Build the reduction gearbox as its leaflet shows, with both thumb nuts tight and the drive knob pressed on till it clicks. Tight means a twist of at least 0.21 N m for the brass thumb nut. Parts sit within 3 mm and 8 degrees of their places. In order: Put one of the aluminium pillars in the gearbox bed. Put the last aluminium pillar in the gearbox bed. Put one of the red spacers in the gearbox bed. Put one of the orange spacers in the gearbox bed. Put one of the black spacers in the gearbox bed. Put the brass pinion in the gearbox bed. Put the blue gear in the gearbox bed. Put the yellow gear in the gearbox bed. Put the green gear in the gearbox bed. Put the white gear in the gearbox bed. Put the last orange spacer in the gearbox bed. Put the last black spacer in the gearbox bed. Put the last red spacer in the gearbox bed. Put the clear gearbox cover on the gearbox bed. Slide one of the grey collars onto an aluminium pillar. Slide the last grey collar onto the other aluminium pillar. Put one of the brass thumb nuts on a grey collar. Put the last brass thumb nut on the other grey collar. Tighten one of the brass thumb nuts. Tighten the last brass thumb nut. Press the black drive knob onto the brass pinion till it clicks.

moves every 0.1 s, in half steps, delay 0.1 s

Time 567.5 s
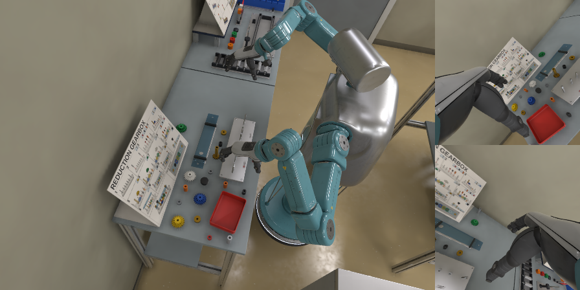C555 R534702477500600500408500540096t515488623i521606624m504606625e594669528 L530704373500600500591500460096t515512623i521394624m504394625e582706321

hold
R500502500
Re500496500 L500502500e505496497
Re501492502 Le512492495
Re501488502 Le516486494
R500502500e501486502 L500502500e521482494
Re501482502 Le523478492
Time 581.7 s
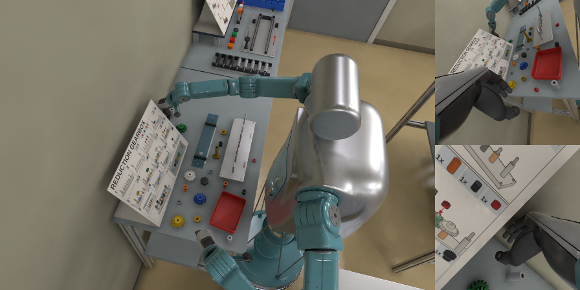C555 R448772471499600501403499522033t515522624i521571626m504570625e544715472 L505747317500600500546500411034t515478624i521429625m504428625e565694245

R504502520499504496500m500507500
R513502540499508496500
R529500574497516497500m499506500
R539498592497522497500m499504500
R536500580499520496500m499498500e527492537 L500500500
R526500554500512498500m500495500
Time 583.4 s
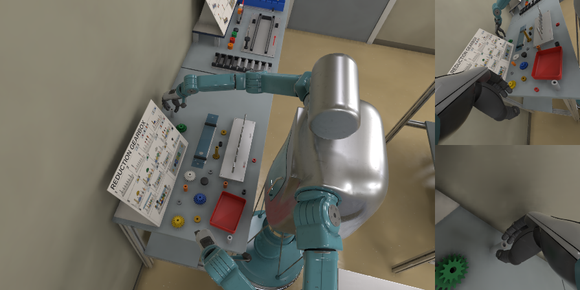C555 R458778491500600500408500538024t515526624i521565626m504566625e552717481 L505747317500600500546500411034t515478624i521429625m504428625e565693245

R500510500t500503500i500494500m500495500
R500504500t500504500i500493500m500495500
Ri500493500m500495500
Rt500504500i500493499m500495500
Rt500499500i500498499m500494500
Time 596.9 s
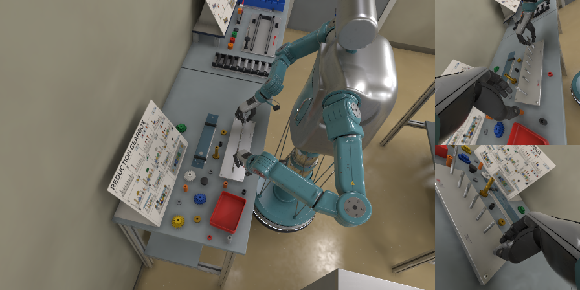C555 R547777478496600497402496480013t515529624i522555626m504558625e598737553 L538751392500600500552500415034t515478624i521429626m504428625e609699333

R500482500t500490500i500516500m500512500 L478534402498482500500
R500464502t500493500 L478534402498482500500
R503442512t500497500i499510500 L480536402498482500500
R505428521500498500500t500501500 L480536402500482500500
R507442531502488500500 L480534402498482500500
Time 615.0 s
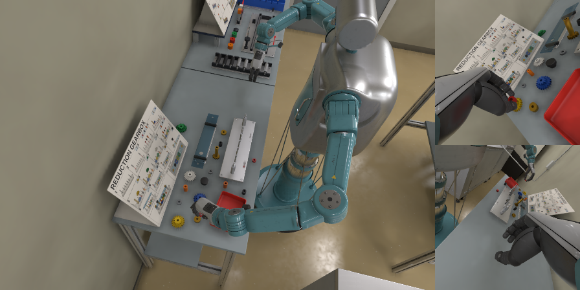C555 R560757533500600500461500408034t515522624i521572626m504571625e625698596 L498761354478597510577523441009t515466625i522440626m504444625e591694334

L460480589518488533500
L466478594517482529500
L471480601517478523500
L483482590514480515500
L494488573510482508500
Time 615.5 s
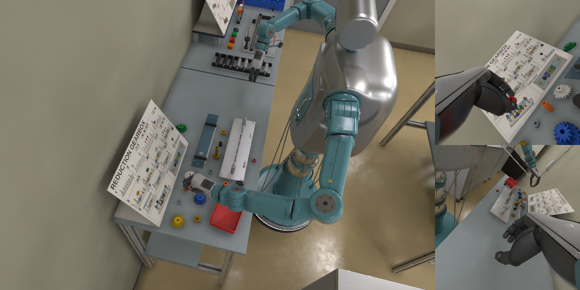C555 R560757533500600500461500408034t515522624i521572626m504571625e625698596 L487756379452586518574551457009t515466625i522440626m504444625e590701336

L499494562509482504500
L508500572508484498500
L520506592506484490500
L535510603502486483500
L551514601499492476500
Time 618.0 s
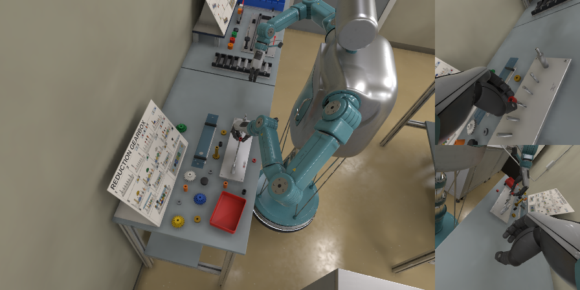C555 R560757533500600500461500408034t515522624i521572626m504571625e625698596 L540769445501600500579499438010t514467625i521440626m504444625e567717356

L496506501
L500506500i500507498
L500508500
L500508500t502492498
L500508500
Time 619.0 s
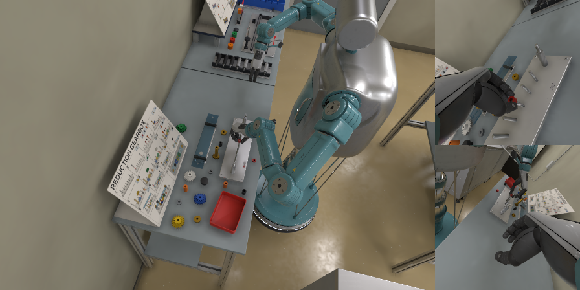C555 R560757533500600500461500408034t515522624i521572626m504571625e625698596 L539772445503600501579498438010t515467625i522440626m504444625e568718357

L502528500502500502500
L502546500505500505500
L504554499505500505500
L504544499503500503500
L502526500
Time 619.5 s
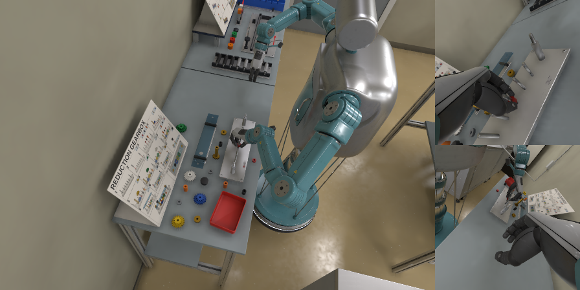C555 R560757533500600500461500408034t515522624i521572626m504571625e625698596 L539782445501600504579502438009t515467625i522440626m504444625e571721357

L500512500t501491497i499508497
Lt501492498i499507498
hold
Lt501494498i499505498m500501500
Lt501495499i499504498
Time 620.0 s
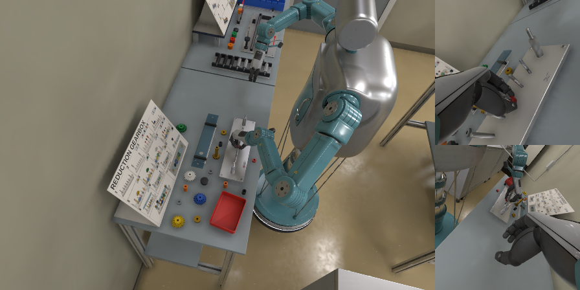C555 R560757533500600500461500408034t515522624i521572626m504571625e625698596 L539784445500600504579502438009t515467625i521440626m504444625e572723357

Lt500498500i500502500
L500500500500502500500t500501500i501500500m500499500
Lt500501500i500499500
Lt500502500i500498500m500498500
L500498500t500502500i500497500m500497500
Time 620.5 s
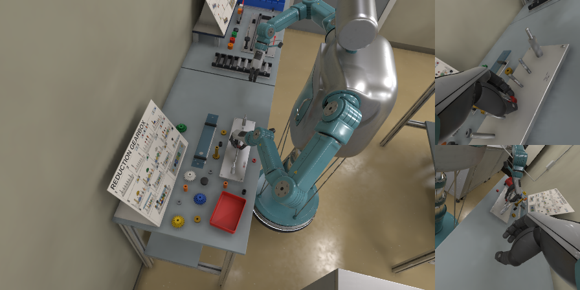C555 R560757533500600500461500408034t515522624i521572626m504571625e625698596 L539784445500600504578502438013t515468625i522439626m504443626e572723357

L500494500t500505500i500495500m500492500
L500480500t501510500i500491500m500487500
L500464500t501508500
L495436495
L487416487i500498499e481454480
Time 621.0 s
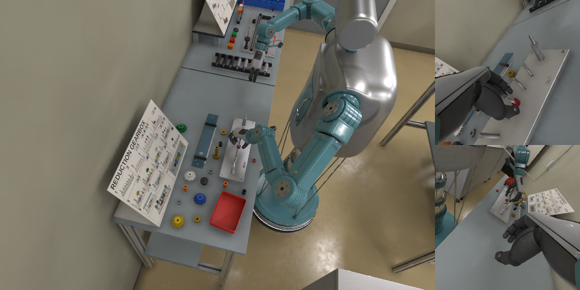C555 R560757533500600500461500408034t515522624i521572626m504571625e625698596 L540778445500600504578502438032t515477625i521430626m504430626e571721356

L468420468e485438471
L448438452
L433470439
L427498430498500500500
L422516427
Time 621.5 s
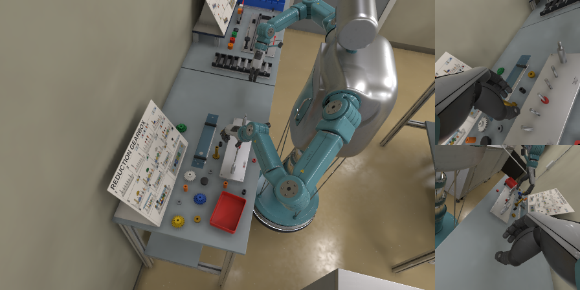C555 R560757533500600500461500408034t515522624i521572626m504571625e625698596 L528764434500600504578502438034t515478625i521428625m504429626e570707349

L422522427
L425524429498498500500
L425524429
L425524429
L425524429498500500500
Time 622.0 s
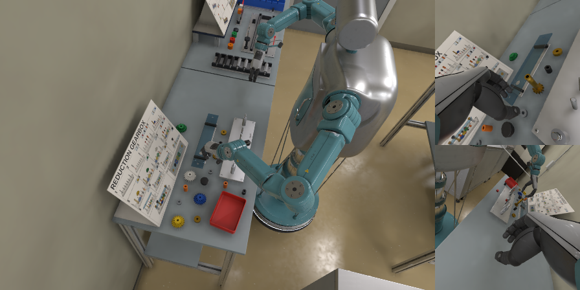C555 R560757533500600500461500408034t515522624i521572626m504571625e625698596 L507769415500600502579501438034t515478625i521428625m504429626e571702345

L425524429
L425524429
L425522431
L430522434498500500500
L447518448
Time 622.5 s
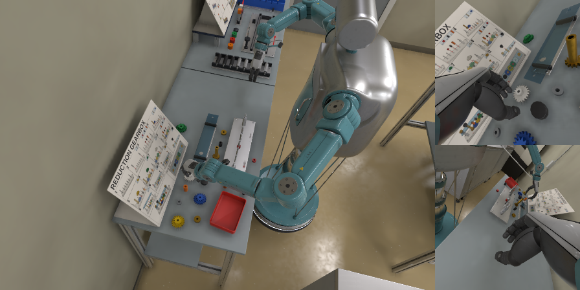C555 R560757533500600500461500408034t515522624i521572626m504571625e625698596 L487775396501600502579501438034t515478625i521428625m504429626e567703349

L466512467
L482504484
L492500493498498502500
hold
L502502500498500500500
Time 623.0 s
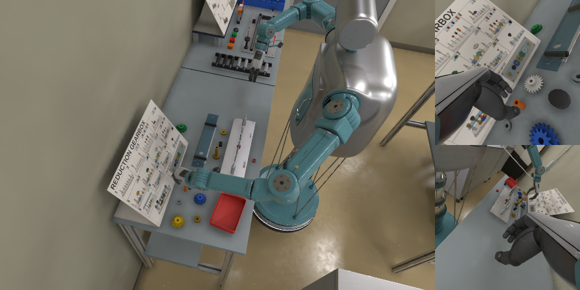C555 R560757533500600500461500408034t515522624i521572626m504571625e625698596 L481777390500600501579501439034t515478625i521428625m504429626e563706354

hold
L500502500t500495499i500502500m500504499
L500514500t500493499i500504500m500506499
L500528500t500494500m500506500
L500534500498500498500t500496500i500504500m500505500
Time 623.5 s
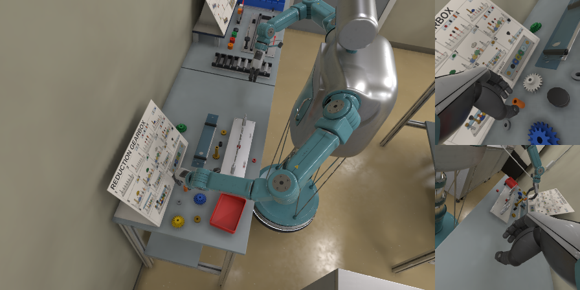C555 R560757533500600500461500408034t515522624i521572626m504571625e625698596 L481780390500600500579500439027t515474624i521431625m504433625e563707354

L500530500t500497500i500504500m500504500
L500520500500500500500t500496500i500504500m500505500
L500510498i500504500m500505500
Lt500496500i500504500m500505500
Lt500496500i500504500m500505500
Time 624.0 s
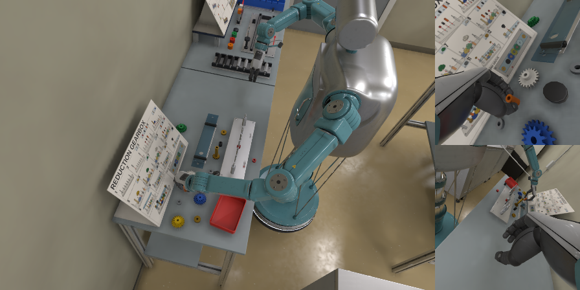C555 R560757533500600500461500408034t515522624i521572626m504571625e625698596 L481785390500600500579500439015t516469624i521437625m504440625e562710356

Lt500496500i500505500m500505500
Lt500501500i499500500m500505500
Lm500505500
Lt500495498i499503499m500501499
Lt500489497i500506498
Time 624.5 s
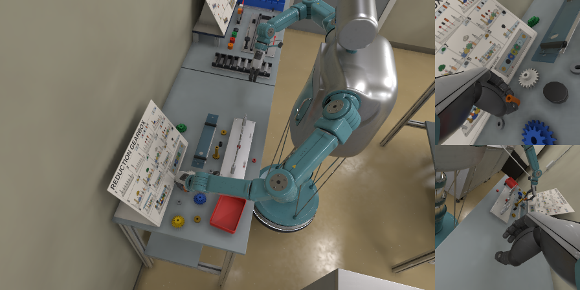C555 R560757533500600500461500408034t515522624i521572626m504571625e625698596 L481785390500600500579500439012t516469625i521438625m504446626e562710356

L500498500t500492498i500504499m500499499
L500484502i500504499
L505466505t501494499m501502499e502474483
L522450518i500505499
L543442536
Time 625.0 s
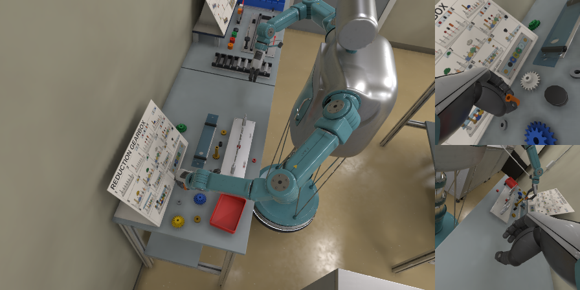C555 R560757533500600500461500408034t515522624i521572626m504571625e625698596 L481780390500600500579500439010t515466624i521439626m504444625e562708355

L565456553t501493498
L576474565t501492498i499506498m500503499
L581486570t501491498
L581488570
L580488572t501491497i500506498
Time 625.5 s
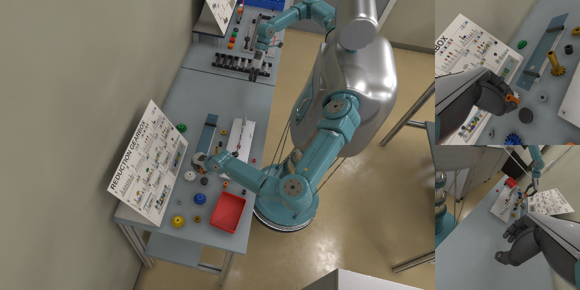C555 R560757533500600500461500408034t515522624i521572626m504571625e625698596 L500771405500600499579500439009t515466625i521439626m504445625e569700346

L576486573
L573486578
L571486580
L566486584
L564486584
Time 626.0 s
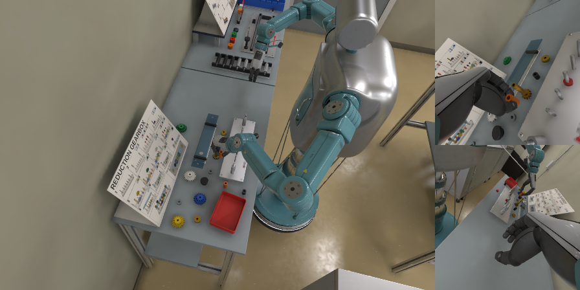C555 R560757533500600500461500408034t515522624i521572626m504571625e625698596 L519768426500600500579500439009t516466624i521439625m504445625e571703346

L560486587e469540544
L557488590e463544555
L553488593
L553486593
L553486591
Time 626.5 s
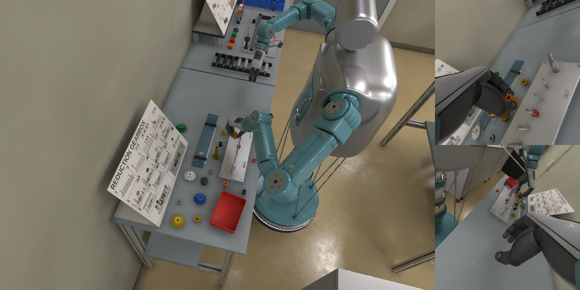C555 R560757533500600500461500408034t515522624i521572626m504571625e625698596 L535764449500600500579500439009t516466624i521439625m504445625e563715359

L547490584
L534506560
L517520531
L507518511
L502506502
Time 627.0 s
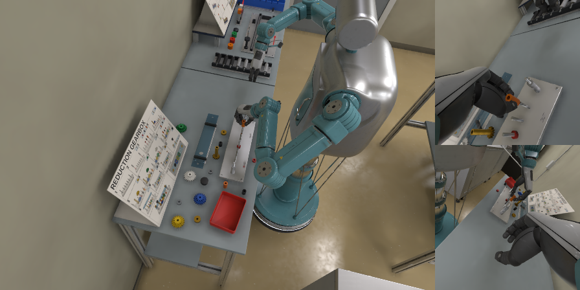C555 R560757533500600500461500408034t515522624i521572626m504571625e625698596 L544765465500600500579500439009t516466624i521439625m504445625e558726376

hold
hold
L502504500505500505500e502498491
L503508497508500508500
L502508498
L500508500
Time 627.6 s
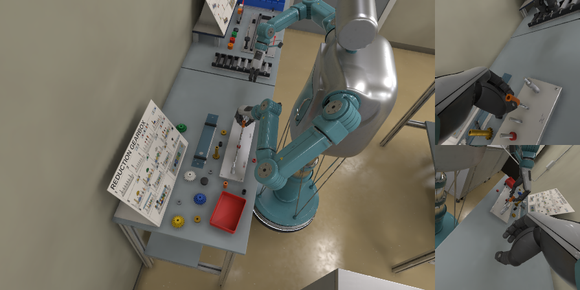C555 R560757533500600500461500408034t515522624i521572626m504571625e625698596 L544766465497600503579504439009t516466624i521439625m504445625e559726375

L498506500
L500508500
L500508500
L500508500
hold
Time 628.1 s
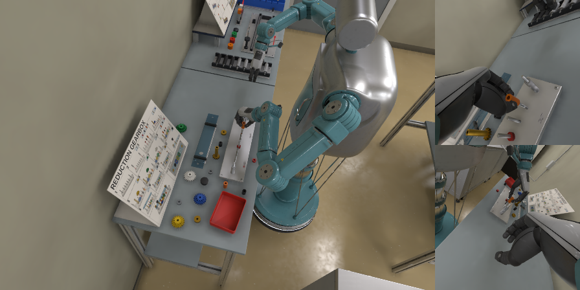C555 R560757533500600500461500408034t515522624i521572626m504571625e625698596 L544768465496600503579505439009t516466624i521439625m504445625e560727374

hold
hold
L500514500
L500530500t502492498i499507498m500503498
L502548500
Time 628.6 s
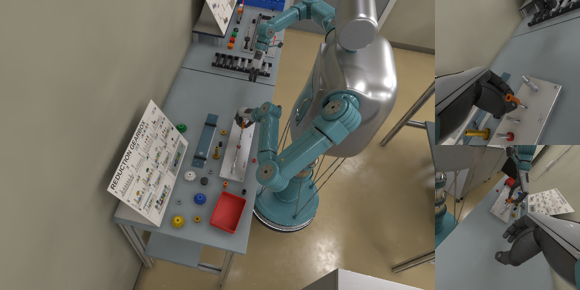C555 R560757533500600500461500408034t515522624i521572626m504571625e625698596 L544770465496600503579505439009t516466624i521439625m504445625e561727374

L502554500
L500544500
L500528500
L500514500
hold
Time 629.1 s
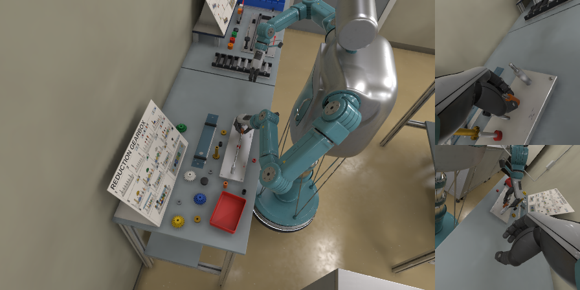C555 R560757533500600500461500408034t515522624i521572626m504571625e625698596 L544781464497600503579505439009t517466624i521439626m504445625e564731374

hold
Lt500496499i500503499m500501500
Lt500501500i500501500m500500501
L500500500500502500500i500499500m500499500
Lt500502500i500498500m500498500
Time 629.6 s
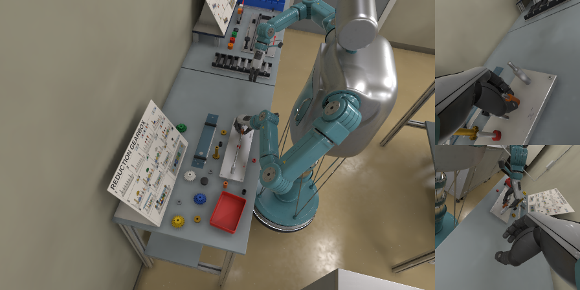C555 R560757533500600500461500408034t515522624i521572626m504571625e625698596 L544781465496600503579505439011t516467624i521438626m504445625e565731374

L500498500t500502500i500498500m500497499
L500494500t500503500i500497500m500497500
L500480500t500508500i500492500m500487500
L498464498t499509500i500492500m500487501
L486448493t499507500m500489500e480474492
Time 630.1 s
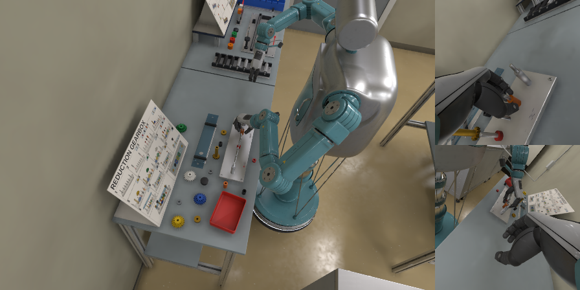C555 R560757533500600500461500408034t515522624i521572626m504571625e625698596 L544778465496600504578505438023t516473625i521433626m504436625e564730374

L477440487500504500500e474462485
L472454484500516498500
L472476484498530498500
L465490481498536498500
L460496476498536498500
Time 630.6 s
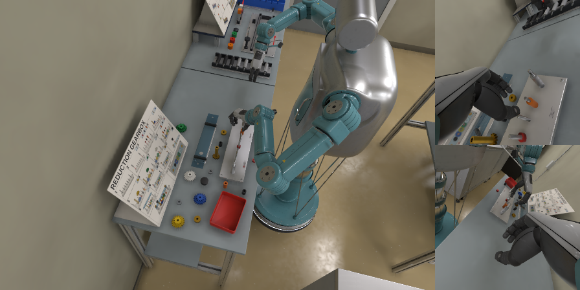C555 R560757533500600500461500408034t515522624i521572626m504571625e625698596 L538768461497600503568504427034t515478624i521428626m504429625e559721369

L455496473498536498500
L453498472498536498500
L455500473500536498500
L460502476500536498500
L465506481498538498500
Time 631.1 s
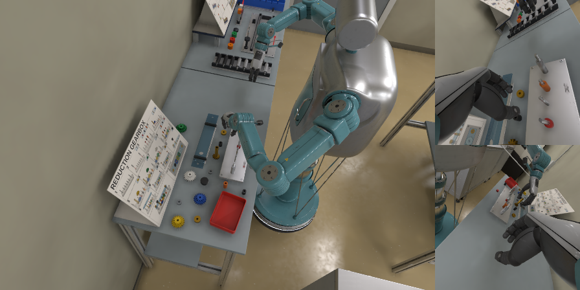C555 R560757533500600500461500408034t515522624i521572626m504571625e625698596 L526767454499600502541502409034t515478625i521428626m504429625e556709363

L470514484498536498500
L472536484500524500500
L472554484
L483558487
L493546495
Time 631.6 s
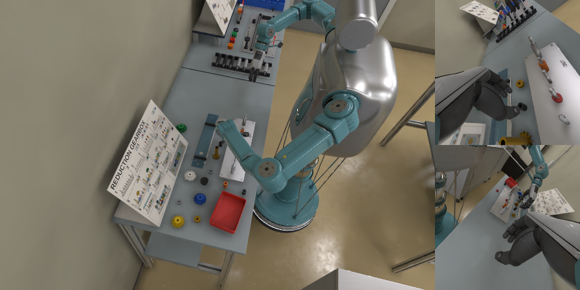C555 R560757533500600500461500408034t515522624i521572626m504571625e625698596 L518776450500600501521501402034t515478625i521428626m504429625e554708364

L500526500498500500500
hold
hold
L500500500
L500502500t500496500i500504500m500502500
L498512500t500494500i500507500m500505500
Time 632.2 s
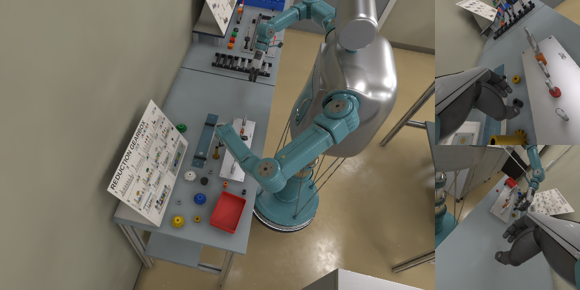C555 R560757533500600500461500408034t515522624i521572626m504571625e625698596 L518780449500600500521500402034t515478625i521428626m504429625e554710366

L498524502t500494500e496504509
L498528502t500495500i500507500m500505500
L498524500t500495500i500507500m500505500
L500516500i500507500m500505500
L500508500t499496500i500507499m500505500
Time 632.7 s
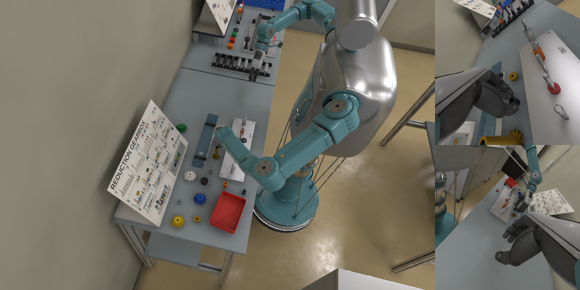C555 R560757533500600500461500408034t515522624i521572626m504571625e625698596 L518786450500600500521500402019t516470625i521438626m504435625e554712368

Lt499500500i500502499m500505500
Lm500505500
Lm500505500
Lm500505500
Lm500505500
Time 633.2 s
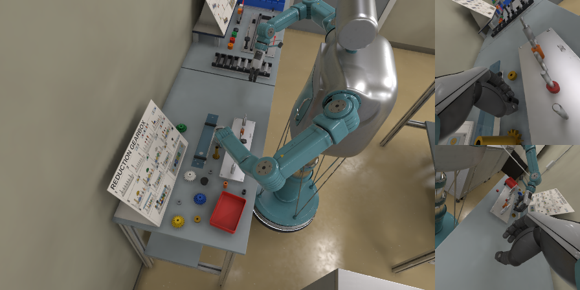C555 R560757533500600500461500408034t515522624i521572626m504571625e625698596 L518787450500600500521500402013t515470625i521441625m504443625e554712368

Lm500505500
Lt501495499i500502500m500500499
L500498500t501491498i500504499m500500499
L500484500t501490498
L502464502i499505498m500502499
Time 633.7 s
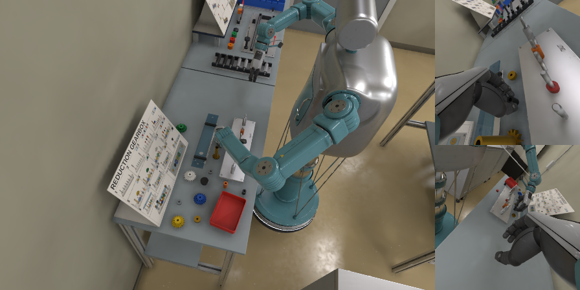C555 R560757533500600500461500408034t515522624i521572626m504571625e625698596 L518787450500600500521500402011t515469625i521441626m504446625e554712368

L513448503500496500500t501494498
L524444505500490500500
L530454506500478500500
L534466507500468500500t501493498
L541472509500464498500t501492498i500506498
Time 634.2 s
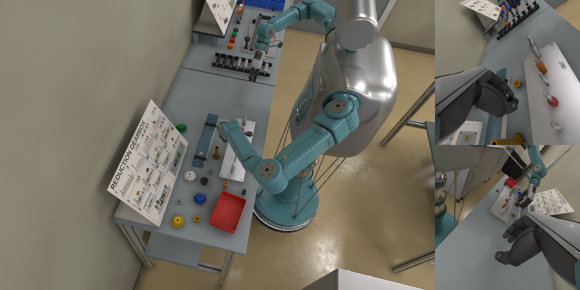C555 R560757533500600500461500408034t515522624i521572626m504571625e625698596 L522775450500600500529500404010t515468624i521441625m504446625e555708363

L547474510500462498500t501491498m501502499
L550472511500462500500
L550472513500462500500
L546474512500462500500i499507498
L541480511500464500500
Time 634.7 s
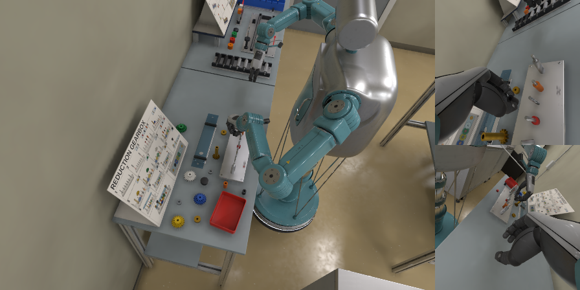C555 R560757533500600500461500408034t515522624i521572626m504571625e625698596 L534768453500600500559500419009t515468624i521441625m504446625e559712361

L530496508500474500500
L520512506500488500500
L511514502500496500500t500493498i500506498
Lt500494499i500505499
hold
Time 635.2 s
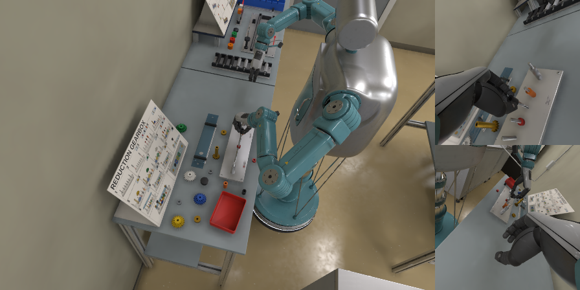C555 R560757533500600500461500408034t515522624i521572626m504571625e625698596 L541767455500600500574500432009t515468624i521441625m505446625e560718364

hold
L498504500504500499500i500505498m500501500
L498510498510500498500
L500510498
L500508498
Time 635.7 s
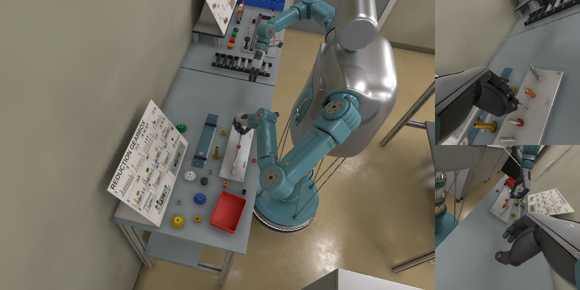C555 R560757533500600500461500408034t515522624i521572626m504571625e625698596 L541768455501600503574502432010t514468625i522442625m504446625e562718363

L498508500
L500508500e498496498
L500508500
L500508500
hold
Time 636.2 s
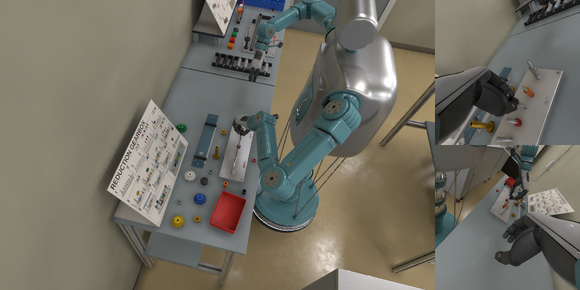C555 R560757533500600500461500408034t515522624i521572626m504571625e625698596 L541770455501600504574502432010t514468625i522442625m504445625e562718363

hold
Lt502493498m500502499
hold
L500502500
L500514500
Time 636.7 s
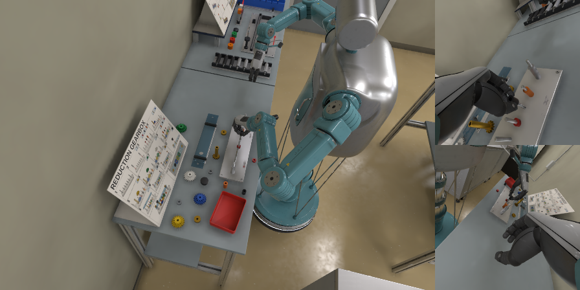C555 R560757533500600500461500408034t515522624i521572626m504571625e625698596 L541771455501600504574502432009t515468625i522441625m504446625e562718363

L500528500498500500500
L500544500496500501500
L500552502496500501500
L500544502
L502528500
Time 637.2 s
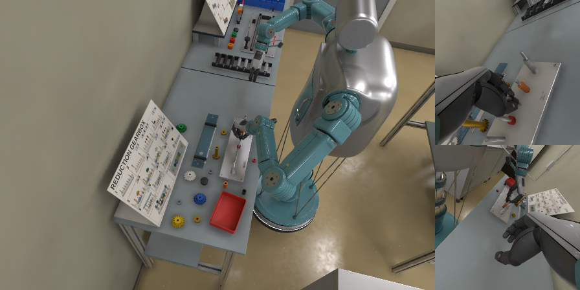C555 R560757533500600500461500408034t515522624i521572626m504571625e625698596 L541779455500600502574501432009t515468625i522441625m504446625e564722364

L500512500
hold
L500500500
hold
Lt501495499i499504499
L500500500498502500500t500498500i500501500m500501500
Lt500501500i500499500m500499500
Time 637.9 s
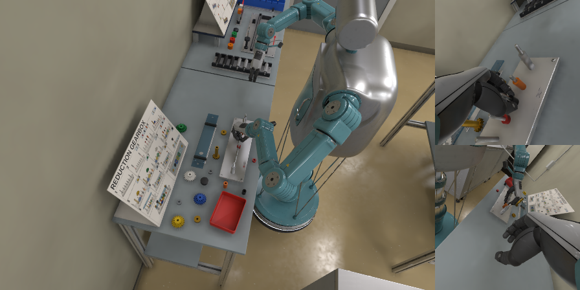C555 R560757533500600500461500408034t515522624i521572626m504571625e625698596 L541783455500600502574501432009t515468625i522441625m504446625e565724365

Lt500501500i500499500m500498500
L500498500t500502500i500498500m500497500
Lt500503500i500497500m500497500
L500494500t500505500i500495500m500493500
L500484500t500510500i500490500m500486500
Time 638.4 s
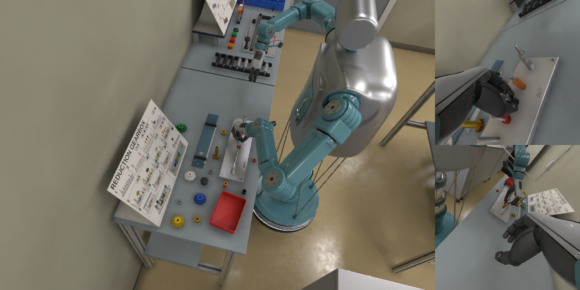C555 R560757533500600500461500408034t515522624i521572626m504571625e625698596 L541782455500600501573501432015t515470625i522439626m504443625e564723365

L498468498t500507500m500487500
L492444493t501504500
L482426485
L463432471500498500500e484448473
L443450455500494500500
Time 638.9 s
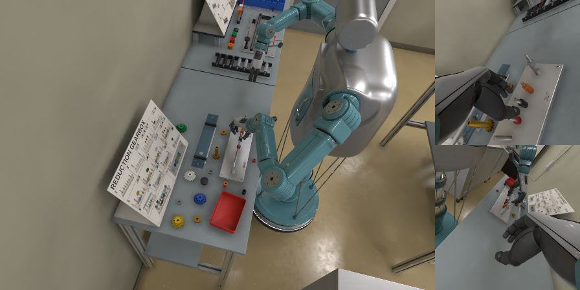C555 R560757533500600500461500408034t515522624i521572626m504571625e625698596 L539771454500600501573501432035t515478625i522429626m504429625e562719363

L428474444498492500500
L423494439498492500500
L423504439498492500500
L428504442498492500500
L445502457
